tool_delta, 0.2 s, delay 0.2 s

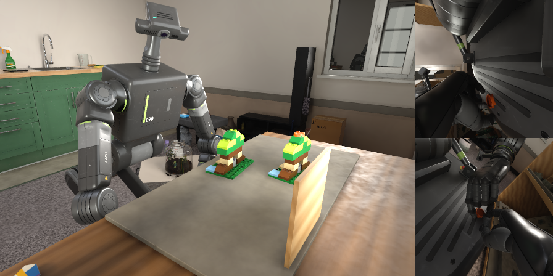R -146 855 892, 2 100 9, 64 -8 76, 0, tips 33 78 94, 29 110 121, 5 41 64, -10 37 59, -22 38 55. L -121 849 968, 21 73 -65, 95 0 31, 31, tips 15 -15 125, 15 -78 125, 6 -44 74, -10 -40 66, -22 -39 60. Base. Camera 1117, 0 31 95, 100 -1 0

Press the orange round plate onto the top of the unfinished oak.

R504503499t500500500i500501500m500500500r500500500l500500500 L500500500500500500501t500500500i500501500m499500500r500500500l500500500 B500500500
